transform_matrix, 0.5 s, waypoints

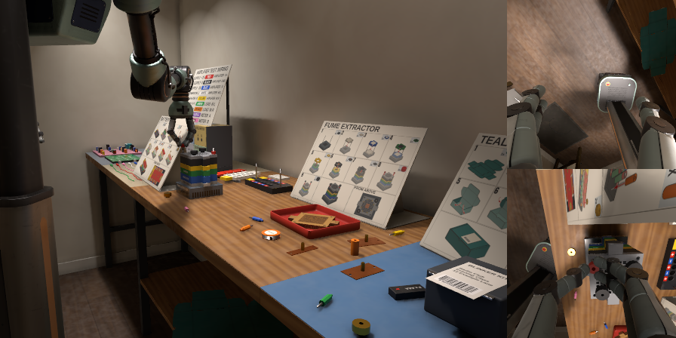R 581 -166 190, 0 0 -100, 64 -77 0, 5, tips 0 -11 146, 12 11 147, -12 11 147. L 367 309 221, 0 0 -100, 0 -100 0, 126, tips 0 75 145, 12 -74 147, -12 -74 147. Base. Camera -797 -615 350, 97 13 -18, 14 -99 0
right matrix: 0.772 0.635 -0.003 0.581 0.635 -0.772 -0.001 -0.166 -0.003 -0.001 -1.000 0.190; gripper: 0.005; thumb: 0.000 -0.011 0.146; index: 0.012 0.011 0.147; middle: -0.012 0.011 0.147
left matrix: 1.000 0.000 -0.002 0.367 0.000 -1.000 -0.001 0.309 -0.002 0.001 -1.000 0.221; gripper: 0.126; thumb: 0.000 0.075 0.145; index: 0.012 -0.074 0.147; middle: -0.012 -0.074 0.147
base: 0.000 0.000 0.000

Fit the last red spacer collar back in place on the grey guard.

right matrix: 0.772 0.635 -0.003 0.582 0.635 -0.772 -0.001 -0.166 -0.003 -0.001 -1.000 0.186; gripper: 0.000; thumb: 0.000 -0.004 0.143; index: 0.012 0.006 0.145; middle: -0.012 0.006 0.145
left matrix: 1.000 0.000 -0.001 0.367 0.000 -1.000 -0.001 0.309 -0.001 0.001 -1.000 0.221
